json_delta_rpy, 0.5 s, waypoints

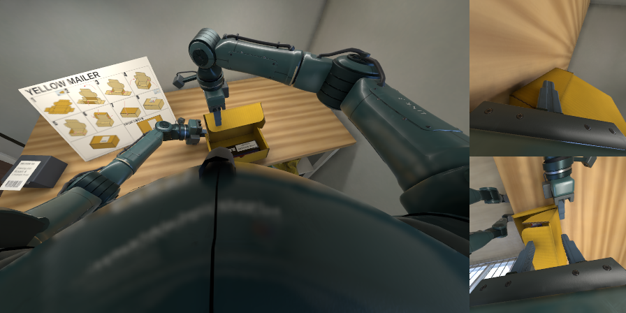R 486 29 992, 3 0 -100, 98 21 3, 53. L 541 50 826, 19 -89 -41, 7 -40 91, 0. Base. Head -4 60. Camera 96 -5 1381, 50 -4 -86, -8 -100 0

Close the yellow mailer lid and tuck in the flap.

{"right": {"position": {"x": -40.1, "y": -10.7, "z": -45.9}, "rotation": {"roll": 1.7, "pitch": -7.4, "yaw": -0.5}, "grip": 0.43}, "left": {"position": {"x": 0.2, "y": 0.0, "z": -0.3}}, "base": {"forward": 0.1, "left": -0.1, "turn_left": 0.0}}
